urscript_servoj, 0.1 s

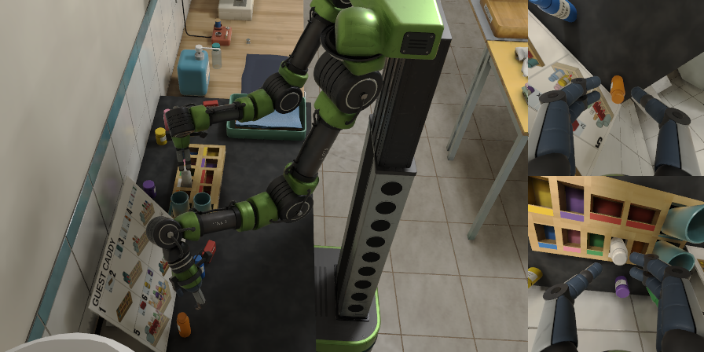R joints -31 21 79 -38 -106 -83, 538 -12 132, 0 5 -100, -27 96 5, 38, tips 0 -28 145, 12 27 147, -12 27 146. L joints 28 14 90 -41 -112 -85, 441 491 140, -1 -1 -100, -72 69 0, 43, tips 0 30 146, 12 -29 147, -12 -30 147. Torso joints 817. Base. Camera 234 1195 1416, 2 -67 -74, -100 -5 2
servoj([-0.5458, 0.3579, 1.3767, -0.6583, -1.8550, -1.4474]) # right
rq_move(179) # right
set_thumb([0.000, -0.028, 0.145]) # right
set_index([0.012, 0.027, 0.147]) # right
set_middle([-0.012, 0.027, 0.146]) # right
servoj([0.4949, 0.2362, 1.5661, -0.7137, -1.9542, -1.4843]) # left
rq_move(169) # left
set_thumb([0.000, 0.030, 0.146]) # left
set_index([0.012, -0.029, 0.147]) # left
set_middle([-0.012, -0.030, 0.147]) # left
set_torso([0.817])
set_base([0.000, 0.000, 0.0000])

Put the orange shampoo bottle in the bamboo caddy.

servoj([-0.4975, 0.3264, 1.4366, -0.6922, -1.7950, -1.5802]) # right
rq_move(176) # right
set_thumb([0.000, -0.029, 0.145]) # right
set_index([0.012, 0.028, 0.147]) # right
servoj([0.4997, 0.2522, 1.5347, -0.7132, -1.9401, -1.4673]) # left
set_middle([-0.012, -0.029, 0.147]) # left
set_base([0.000, 0.000, 0.0001])
